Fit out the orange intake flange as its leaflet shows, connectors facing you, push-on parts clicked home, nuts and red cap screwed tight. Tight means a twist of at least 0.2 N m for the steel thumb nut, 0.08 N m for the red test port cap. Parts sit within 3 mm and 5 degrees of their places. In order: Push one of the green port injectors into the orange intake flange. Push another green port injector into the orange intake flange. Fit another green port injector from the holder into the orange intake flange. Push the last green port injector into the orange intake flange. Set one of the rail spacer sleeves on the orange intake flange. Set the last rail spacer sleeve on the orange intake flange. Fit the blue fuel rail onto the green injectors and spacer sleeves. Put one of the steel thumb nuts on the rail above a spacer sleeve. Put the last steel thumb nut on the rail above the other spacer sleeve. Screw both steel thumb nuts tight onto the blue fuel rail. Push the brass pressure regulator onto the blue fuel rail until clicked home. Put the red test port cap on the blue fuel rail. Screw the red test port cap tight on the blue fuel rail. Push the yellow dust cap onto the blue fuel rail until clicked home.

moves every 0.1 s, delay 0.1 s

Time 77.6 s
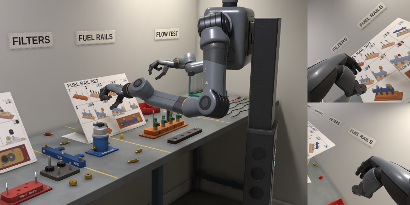C513 R503586793440579511422439514030t516523624i526570624m506570625r487540566e633548759 L448597665449579535565561455040t517482624i526425624m506425624r487460566e552580575

hold
R504503510502501498500
R509507521505502495500
R513510532507503492500
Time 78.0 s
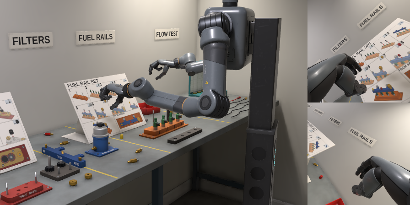C513 R504587795441580512421440514030t516523624i526570624m506570625r487540566e633548759 L449597665449579535565561455040t517482624i526425624m506425624r487460566e552580575

R517513540508504490500
R518515544509505489500
R519515546509505489500
R519515546509506488500
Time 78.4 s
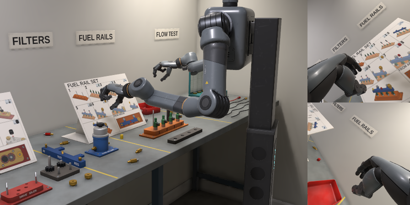C513 R513593814456586526413452512030t516523624i526570624m506570625r487540566e631538765 L449597665449579534565561455040t517482624i526425624m506425624r487460566e552580575

R518514545509507487500
R518515545508508486500
R518515545508508486500
R518515545508508486500
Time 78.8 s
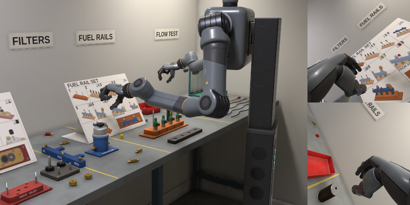C513 R521599832474589538407466516030t516523624i526570624m506570625r487540566e627533769 L449597665449579534565561455040t517482624i526425624m506425624r487460566e552580575

R517516545507509486500
R516517543507510486500
R515521540507510486500
R513529533507510487500
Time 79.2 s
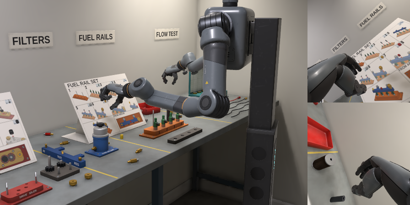C513 R531607852499587549404485525030t516523624i526570624m506570625r487540566e617530774 L449597665449579534565561455040t517482624i526425624m506425624r487460566e552580575

R509534524507510488500
R504531513505507491500
R501523506503504494500
R500514501502502497500
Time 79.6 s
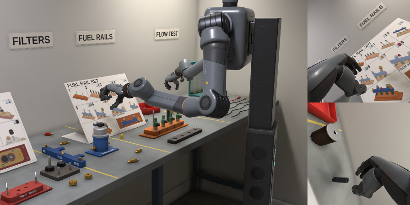C513 R536619863521581555407499537030t516523624i526570624m506570625r487540566e606539774 L449597665449579534565561455040t517482624i526425624m506425624r487460566e552580575

R500506500501501499500
hold
hold
hold
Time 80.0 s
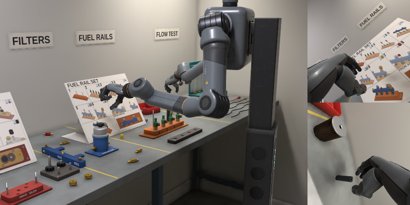C513 R536623864525579556408501539030t516523624i526570624m506570625r487540566e603543773 L449597665449579534565561455040t517482624i526425624m506425624r487460566e552580575

R501508495
R501516492t501504500i500498500m500497500
R501518494t501506500i500496500m500494500
R501516498t500506500
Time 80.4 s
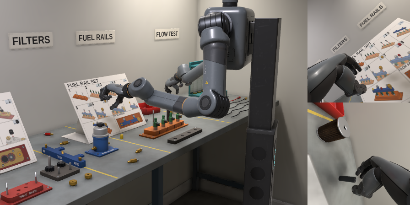C513 R536626862524579556408501539029t516524624i526569624m506570625r487540566e603545772 L449597665449579534565561455040t517482624i526425624m506425624r487460566e552580575

R500510499t500505500i500496500m500494500
R500503499t500505500i500496500m500501500
Rt500505500i500496500
Rt500505500i500496500
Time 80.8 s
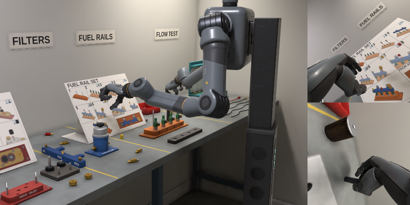C513 R537631861524579556408501539017t517531624i525564624m506563625r487540566e601549770 L449597665449579534565561455040t517482624i526425624m506425624r487460566e552580575

Rt500505500i500496500
Rt500505500i500496500
Rt500506500i500495500
Rt500501499i500495500
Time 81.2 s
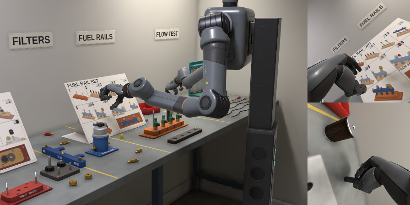C513 R537630861524579556408501539011t517536624i525560625m506567625r487540566e601549770 L449597665449579534565561455040t517482624i526425624m506425624r487460566e552580575

R500498500i500495500
R500489497i499494500
R499478493500498500500t500504499i500499499m500498499
R498466486499496501500t501508498i500499498m500496498r500500498
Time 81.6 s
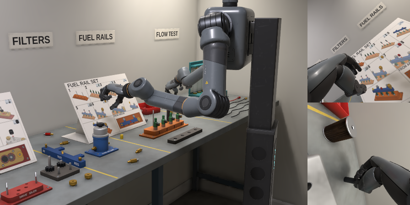C513 R537627861524579556408501538006t517537623i524553625m506567625r487540566e605545772 L448597665449579534565561455040t517482624i526425624m506425624r487460566e552580575

R497459480498494501500t500500501i500499500m500497500r500500501e526457513
R496457474498493500500t500501501i500498501m500496501r500500501
R496460470498494500500t500501501m500497501
R494468465498494500500m500495500
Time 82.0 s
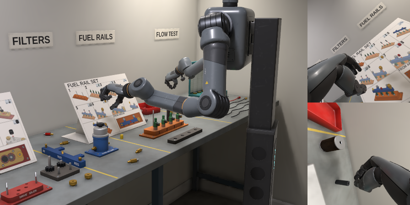C513 R535612853519580557405501531002t517539624i524553625m506563625r487540567e614531775 L449597665449579534565561455040t517482624i526425624m506425624r487460566e552580575

R493476460498494500500m500494500
R492486458498495500500m500494500
R492493457498496500500m500494500
R492497457499497500500i500498499
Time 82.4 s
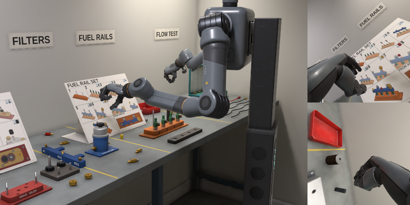C513 R531601834514582556403501522000t517541624i524553625m506556625r487540567e621516775 L449597665449579534565561455040t517482624i526425624m506425624r487460566e552580575

R492499457499497500500t500506498i500496498m500498498r500500499
R492500457499497500500i500497499m500500499r500500497
R493500458499497500500i500497499e500496500
R492500458499497500500r500500497e499498500
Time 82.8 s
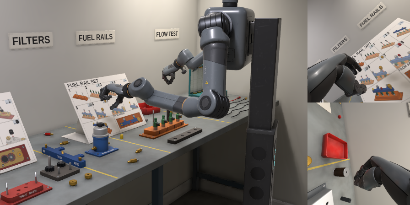C513 R527601818512582556402501518000t516542624i524553625m506553624r487540566e622515774 L449597665449579534565561455040t517482624i526425624m506425624r487460566e552580575

R492499458499497500500r500500497e500504500
R492500457499497500500r500501498
R493500457499497500500
R492499458499497500500r500501499
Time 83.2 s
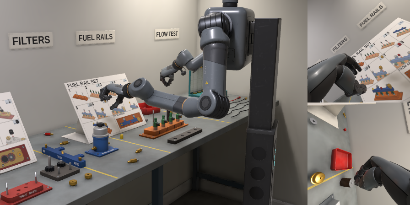C513 R523600799509583555401501514000t516542623i524553625m506554624r487541562e622517774 L449597665449579534565561455040t517482624i526425624m506425624r487460566e552580575

R493500458499497500500
R493499458499497500500
R492500457499497500500
R492500458499497500500
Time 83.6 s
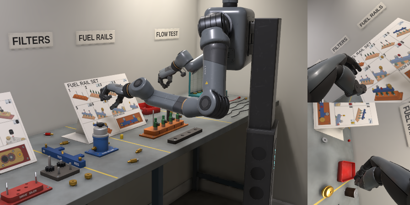C513 R520600781506584555400501509000t516542623i524553625m506554624r487542561e621524774 L449597665449579534565561455040t517482624i526425624m506425624r487460566e552580575

R492500458499497500500e489524497
R492499457499497500500e487525496
R492499457499497500500e486527495
R493500458499497500500
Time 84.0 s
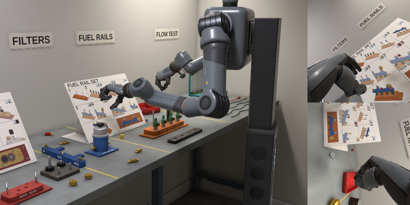C513 R515599762503584554400501505000t516542623i524553625m506554624r487542561e616535773 L449597665449579534565561455040t517482624i526425624m506425624r487460566e552580575

R492500458499497500500t501504499
R492500458499497500500
R492499458499497500500
R493499458499497500500i500497499
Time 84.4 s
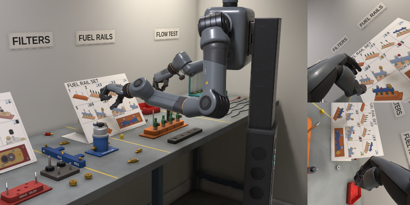C513 R511599741501585553400501500000t516542623i524553625m506554624r487542561e606552767 L449597665449579534565561455040t517482624i526425624m506425624r487460566e552580575

R493500457499497500500e475524485
R492500458499497499500
R492500458499497499500
R492500458499497500500
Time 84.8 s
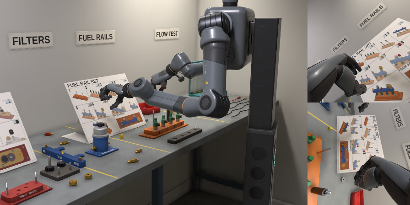C513 R507599725499586552400501496000t516542623i524553625m506554624r487542561e598560762 L449597665449579534565561455040t517482624i526425624m506425624r487460566e552580575

R492499457499496500500
R493499458499496500500
R493500460499497500500t501503499e475514478
R494500469499498500500e479509482
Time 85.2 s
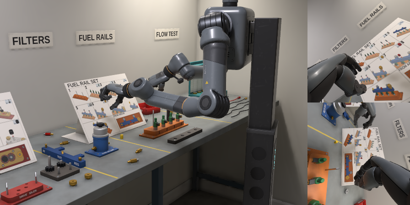C513 R503599706496586551400501490000t516542623i524553625m506554624r487542561e586569752 L449597665449579534565561455040t517482624i526425624m506425624r487460566e552580575

R496500479e486506487
R498500488499499500500
R499500494
hold
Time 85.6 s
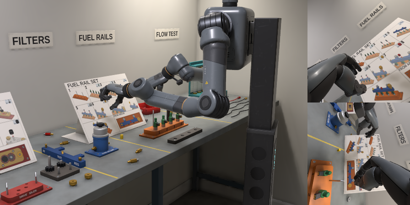C513 R501599696495586550401501488000t516542623i524553625m506554624r487542561e579572746 L448597665449579534565561455040t517482624i526425624m506425624r487460566e552580575

Ri500498499
hold
hold
R502500511500500501500t500501499i500499500m500501500
R505501524500501502500t500493500i501507501m500507501r500499502
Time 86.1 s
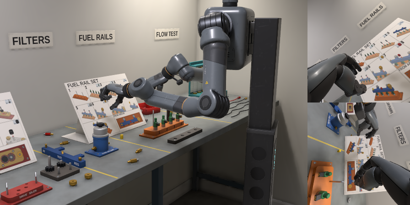C513 R501599695495587550401501488000t516542623i524553625m506554624r487542561e579572746 L449597665449579534565561455040t517482624i526425624m506425624r487460566e552580575

R508503536500501503500t500484500i501515500m500514500r500499505
R509503544501501505500t500482500i502519500m500515500
R510503549501501505500i501512499m500510500e537472533
R510504550501501505500e537467532
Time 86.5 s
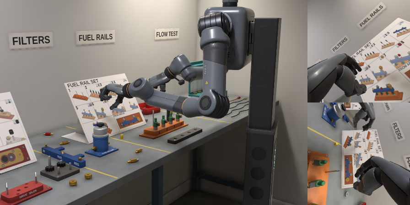C513 R504600710491586550401496489020t516530623i525566625m506566624r487540565e591567756 L449597665449579535565561455040t517482624i526425624m506425624r487460566e552580575

R509504550501501505500i500500499r500500501e537465527
R509503550501501505500i500499500e535463522
R510503550501501505500e532461519
R510504550501502504500e528462515
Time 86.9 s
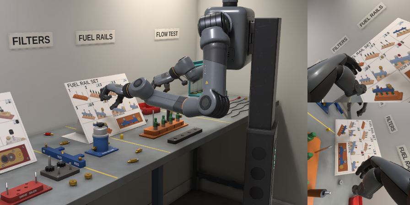C513 R509601732486585551401489491030t516523623i526571624m506570624r487541567e607551767 L449597665449579535565561455040t517482624i526425624m506425624r487460566e552579575

R510504550501502503500e523462511
R509504551501502503500e519462509
R509504550501502503500e515466506
R509503550501503502500e512469504
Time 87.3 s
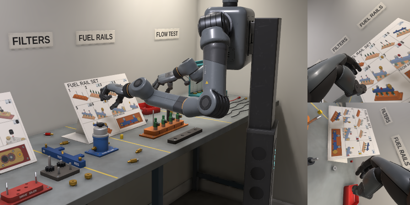C513 R513603754483583553402484493030t516523623i526570625m506570624r487541567e618534773 L449597665449579535565561455040t517482624i526425624m506425624r487460566e552580575

R509503550502504501500e508473503
R509504550502504501500
R509504550501504500500
R509503550501504499500
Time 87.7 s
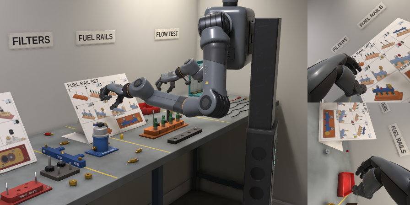C513 R518605776483581556402482498030t516523623i526570625m506570624r487541567e622522774 L449597665449579534565561455040t517482624i526425624m506425624r487460566e552579575

R508503550501505499500
R508504551501506498500
R508503550501506497500
R508503550501506497500e495496502
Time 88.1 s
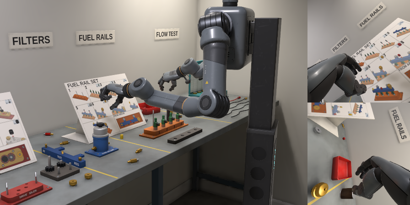C513 R523607798489581558401484505030t516523623i526570625m506570624r487541567e623518774 L449597665449579535565561455040t517482624i526425624m506425624r487460566e552579575

R508503550501507497500
R508503550500507496500
R508503550500507495500
R508502550501508495500
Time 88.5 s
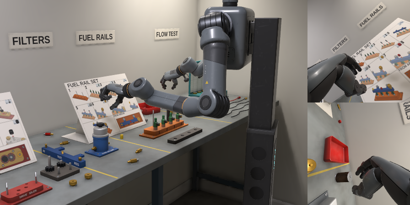C513 R527608820499581558402489514030t516523623i526570625m506570624r487541567e621517775 L449597665449579534565561455040t517482624i526425624m506425624r487460566e552580575

R508503550501508496500
R508504550500507496500
R508506549500507495500
R507510547500508496500
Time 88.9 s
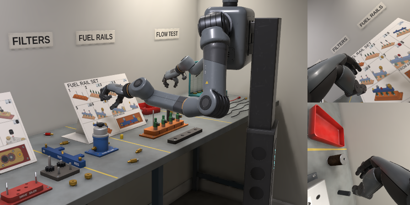C513 R532610842512581558403496525030t516523623i526570625m506570624r487541567e615521776 L449597665449579534565561455040t517482624i526425624m506425624r487460566e552580575

R505518540501508497500
R505524532501507498500
R503523521501505499500
R502518512502503499500
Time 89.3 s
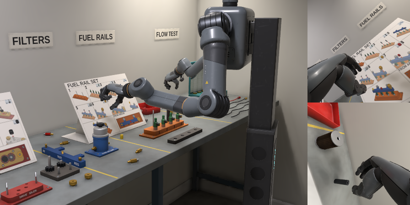C513 R535617860522580556407501536030t516523623i526570625m506570624r487541567e605530777 L449597665449579534565561455040t517482624i526425624m506425624r487460566e552580575

R501511505
R501505502
R500501501500501500500
hold
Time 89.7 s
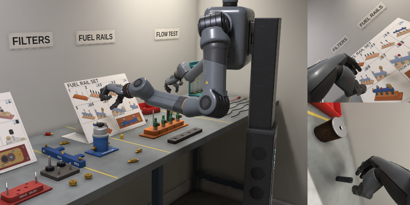C513 R536623864524579557408501538030t516523623i526570625m506570624r487541567e601537776 L449597665449579534565561455040t517482624i526425624m506425624r487460566e552579575

R500500499500500500500
hold
hold
hold
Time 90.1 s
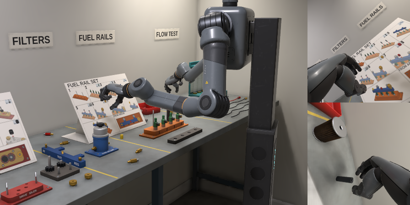C513 R536623864525579556408501539030t516523623i526570625m506570624r487541567e601536776 L449597665449579534565561455040t517482624i526425624m506425624r487460566e552580575

hold
R501509500
R501517501t501502500i500497500m500497500
R501520500t501504500i500495500m500495500
R501516500i500495500
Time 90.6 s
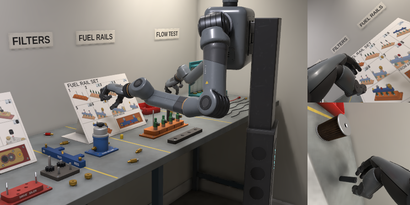C513 R536627864525579556408501539028t516524623i525569625m506569624r487541567e599540774 L449597665449579534565561455040t517482624i526425624m506425624r487460566e552580575

R501509499t500503501i499495500m500495500
R500503499t500503501i499495500m500495500
Rt500503500i499495500m500495500
Rt500505500i499494500m500495500
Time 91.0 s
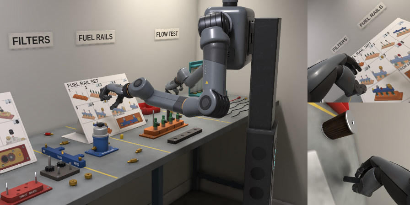C513 R537631864525579556408501539018t517528624i525562625m506562625r487541567e597545772 L449597665449579534565561455040t517482624i526425624m506425624r487460566e552579575

Rt500506500i499494500m500495500
Rt500501500m500495500
Rt500503499i500498499m500499499
Rt501508497i500497498m500498498r500500498
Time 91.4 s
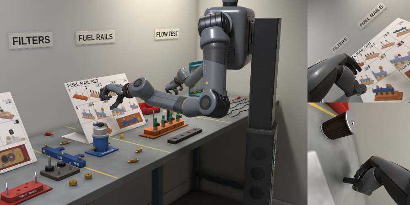C513 R537631864525579556408501539013t517529624i524558626m506558625r487541567e597545772 L449597665449579534565561455040t517482624i526425624m506425624r487460566e552580575

R500498500t501513496i500496498m500497498r500500497
R499489497500499500500i500495498m500496498
R499477493500498500500i499493498m500495498r500500497
R499466487499496500500r500500497e521461513
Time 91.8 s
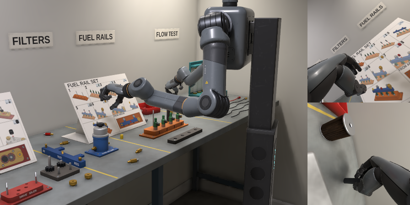C513 R536626862524579557407501537011t517532623i525559625m506559625r487541564e601540774 L448597665449579534565561455040t517482624i526425624m506425624r487460566e552580575

R498459479498494500500e522452513
R497457474498494501500r500500497e521451509
R496459470498493501500e520455504
R495467465498493500500e517460500
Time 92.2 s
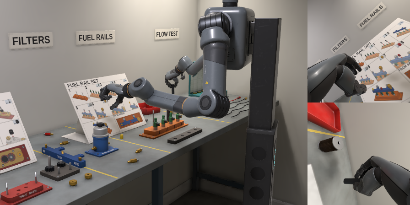C513 R534611854518580557405501530010t517532623i525558625m506559624r487541560e609524778 L449597665449579534565562455040t517482624i526425624m506425624r487460566e552580575

R494475461498494500500r500501497
R493485458498496500500
R492492457498496500500
R492497457499497500500
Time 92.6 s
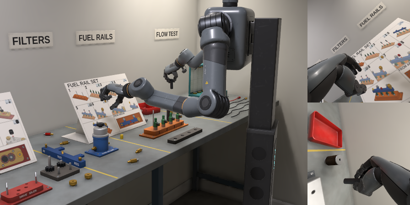C513 R531601836514582556402501522010t517531623i525558625m506559624r487542557e615509777 L449597665449579534565561455040t517482624i526425624m506425624r487460566e552580575

R492499457499497500500r500501499
R493500457499497500500
R493500457499497500500
R492499458499497500500
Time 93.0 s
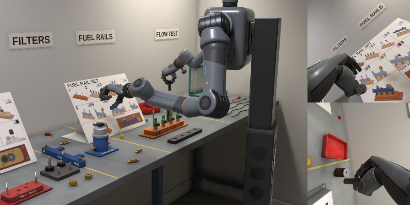C513 R527600818511582556402501517010t517531623i525558625m506559624r486542556e616506776 L449597665449579534565561455040t517482624i526425624m506425624r487460566e552580575

R492499458499497500500
R493500457499497500500
R493500457499497500500
R493500458499497500500
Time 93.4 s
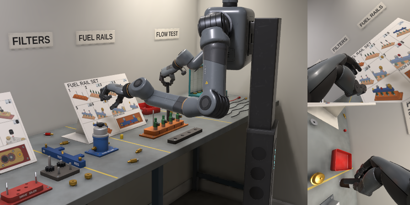C513 R523600799508583555401501513010t517531623i525558625m506559624r486543556e616506776 L449597665449579534565561455040t517482624i526425624m506425624r487460566e552580575

R492500457499497500500e494511502
R492500457499497500500
R492499458499497500500
R493500458499497500500
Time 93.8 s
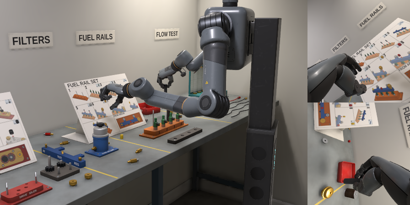C513 R519600778505584554400501508010t517532623i525558625m506559624r486543556e614513777 L449597665449579534565561455040t517482624i526425624m506425624r487460566e552580575

R493500457499497500500
R492499457499496500500
R492499457499496500500
R492499458499497500500
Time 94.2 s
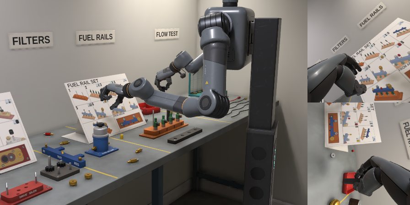C513 R515599759502585553400501502010t517532623i524558625m506559624r486543556e610525777 L449597665449579534565561455040t517482624i526425624m506425624r487460566e552580575

R493500458499497500500e483529496
R492499457499497500500e479530494
R492500457499497500500e477532491
R493500457499497499500
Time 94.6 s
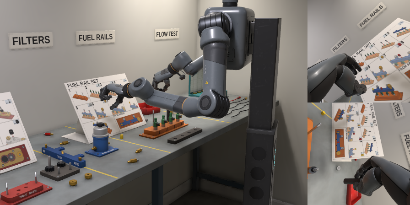C513 R511599743500585552400501499010t517532623i525558625m506559624r486543556e604535776 L449597665449579534565561455040t517482624i526425624m506425624r487460566e552580575

R493499457499497500500
R492499457499497500500
R492500458499497500500
R492500458500497500500e471524481
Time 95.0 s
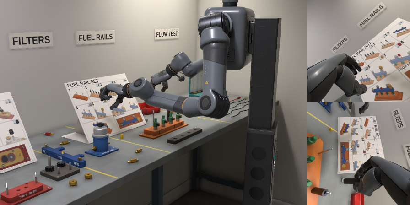C513 R507599722498586551400501493010t517532623i525558625m506559624r486543556e590552768 L449597665449579534565561455040t517482624i526425624m506425624r487460566e552580575

R493500457499497500500e470522479
R493499458499497500500t502509498e471521477
R493499460499497500500e473519476
R494500469499497500500e480513480
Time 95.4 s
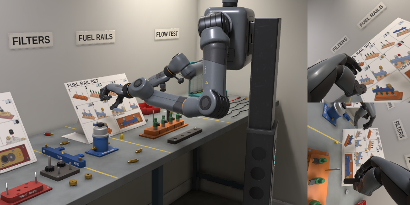C513 R504599706496586551401501489011t517531623i524558625m506559624r486543556e580560761 L449597665449579534565561455040t517482624i526425624m506425624r487460566e552580575

R496500478e487508486
R499500488
R499499495
hold
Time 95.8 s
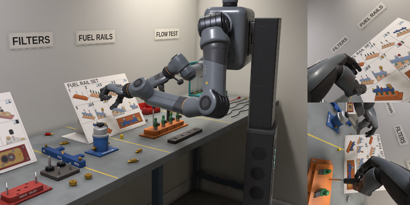C513 R502599697495586550401501487011t517531624i524558625m506558624r486543556e573564755 L449597665449579534565561455040t517482624i526425624m506425624r487460566e552580575

R500500500
hold
hold
R499504499501500500500
R498508498
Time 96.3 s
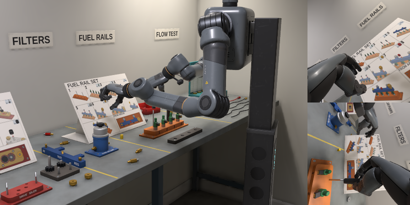C513 R502599697494586550401501487011t517531624i524558625m506558624r486543556e573564754 L449597665449579534565561455040t517482624i526425624m506425624r487460566e552580575

R499509499
R500510500t500510497
R500515500
R500520500
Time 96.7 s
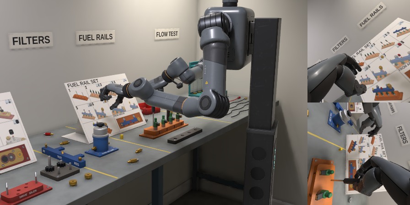C513 R501603697494586551401501487010t517531623i524558625m506558624r486543556e573565753 L449597665449579534565561455040t517482624i526425624m506425624r487460566e552580575

R500525500
R500528500e503502499
R500528500
R500525501
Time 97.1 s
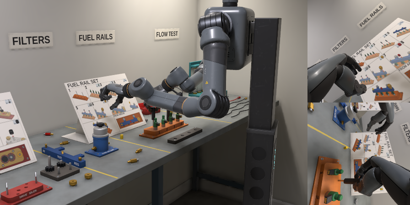C513 R501615697495586551401501487010t517531623i524558625m506558624r486543556e575566752 L449597665449579534565561455040t517482624i526425624m506425624r487460566e552580575

R501520500
R500513500
R500506500
hold
